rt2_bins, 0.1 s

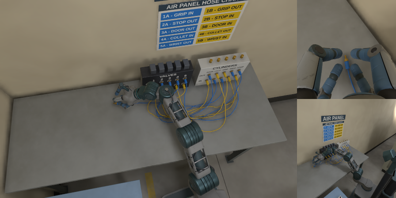R 781 288 89, 42 59 -69, 30 -81 -51, 32, tips 0 -26 158, 25 0 157, 0 25 157, -26 0 158. Base. Camera 176 332 1226, 43 -16 -89, -33 -94 1

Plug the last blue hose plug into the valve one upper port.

0 130 129 124 128 128 131 204 128 128 128 128 128 128 128 128 128 128 128 128 128 128 128
